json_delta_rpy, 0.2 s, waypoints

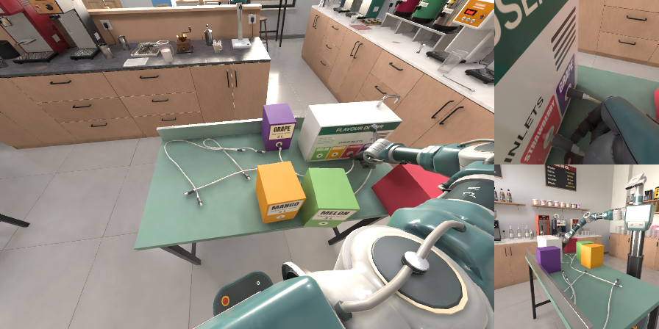R 383 -724 53, 55 7 -83, -29 -92 -27, 4, tips 14 34 124, 15 62 125, 7 45 63, -10 43 56, -22 42 51. Base. Camera 120 -37 685, 56 -24 -80, -40 -92 0

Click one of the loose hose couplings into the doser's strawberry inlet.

{"arm": {"position": {"x": -3.9, "y": 0.2, "z": -0.6}, "rotation": {"roll": 0.7, "pitch": 2.2, "yaw": 0.9}, "thumb": {"thumb_x": -0.3, "thumb_y": 0.3, "thumb_z": -0.3}, "index": {"index_x": 0.0, "index_y": 0.0, "index_z": -1.2}, "middle": {"middle_x": 0.0, "middle_y": 0.0, "middle_z": 0.1}, "ring": {"ring_x": -0.1, "ring_y": 0.2, "ring_z": -0.1}, "little": {"little_x": 0.3, "little_y": 0.0, "little_z": 0.0}}, "base": {"forward": -0.1, "left": 0.0, "turn_left": 0.0}}
